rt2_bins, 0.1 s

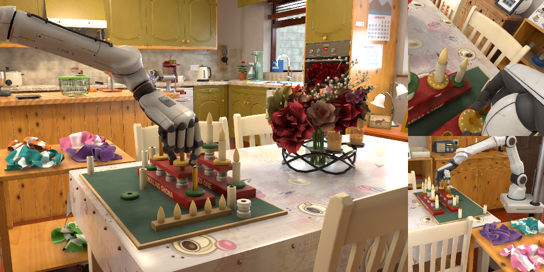R 724 167 890, 9 18 -98, 80 -59 -3, 26, tips 21 34 177, 22 98 178, 9 64 89, -14 61 79, -31 60 72. Camera 695 -863 1136, 8 98 -18, 100 -9 -1

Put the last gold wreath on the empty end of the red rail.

0 128 128 125 128 128 128 235 128 128 128 128 128 128 128 128 128 128 128 128 128 128 128
